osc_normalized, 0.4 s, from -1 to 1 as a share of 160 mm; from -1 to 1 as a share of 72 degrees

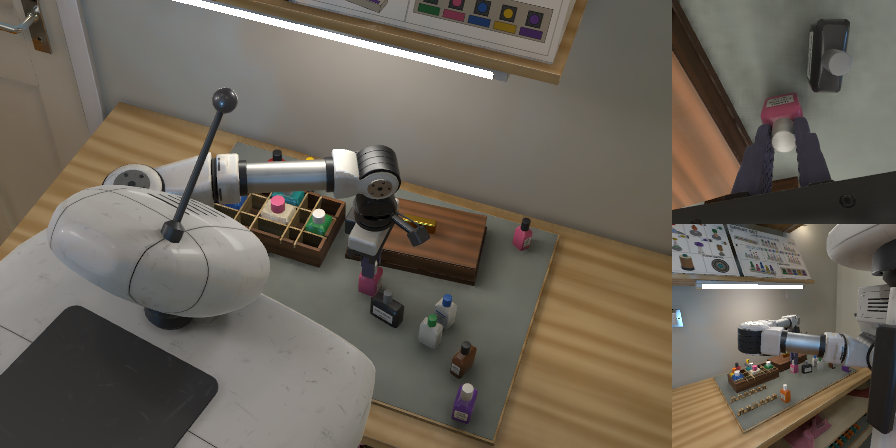R 670 30 73, 0 0 -100, -99 -13 0, 19. Base. Camera -230 -414 1303, 58 33 -75, 51 -86 1

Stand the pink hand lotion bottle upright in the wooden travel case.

[0.020, 0.033, 0.120, 0.000, 0.000, 0.044, 1.00, 0.000, 0.000, 0.000]
